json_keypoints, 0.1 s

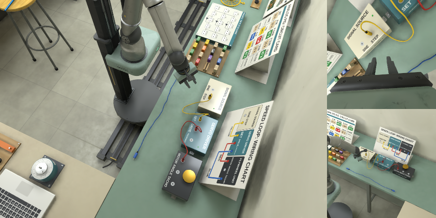R 449 -104 116, 39 10 -92, -54 -78 -32, 30. Camera 601 -794 1198, -19 41 -90, 91 42 0
{"arm": {"points": [402.9, -116.7, 226.0, 462.9, -85.0, 124.0, 436.1, -123.5, 108.2]}}

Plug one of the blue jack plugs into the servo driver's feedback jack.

{"arm": {"points": [395.7, -119.2, 226.8, 449.0, -83.2, 122.5, 417.1, -117.4, 106.2]}}
